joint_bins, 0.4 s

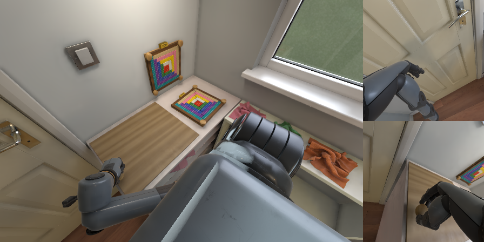R joints 3 4 -54 110 -33 -105 80, 418 -24 62, 0 0 -100, 83 -56 0, 28, tips 16 24 123, 25 68 125, 6 69 124, -13 41 59. L joints 1 45 24 119 49 -90 5, 495 472 236, 0 0 -100, -100 0 0, 96, tips 17 13 122, 29 -106 123, 6 -107 125, -18 -107 121. Torso joints 690. Base. Head -50 51. Camera 99 -58 640, 40 -49 -78, -77 -64 0

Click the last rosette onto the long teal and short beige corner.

122 155 162 161 148 133 101 35 128 128 128 128 128 128 128 128 128 128 129 127 128 128 129 128 128 128 128 255 128 128 128 128 128 128 128 128 128 128 128 128 128 128 128 128 128 128
